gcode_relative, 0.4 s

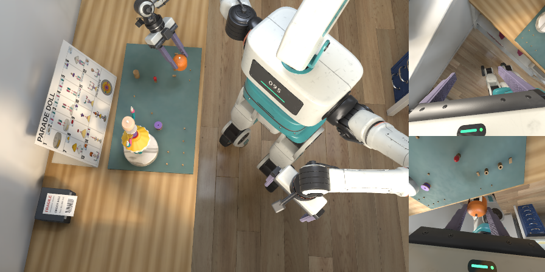R 181 -414 160, -11 56 -82, -98 -19 0, 57. L 357 258 404, 0 0 -100, 0 -100 0, 128. Base. Camera 663 206 1436, -24 -23 -94, -73 69 2

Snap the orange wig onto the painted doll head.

T1 G91 G1 X83.7 Y32.8 Z61.5 A0.2 B0.2 C0.7 S47.3
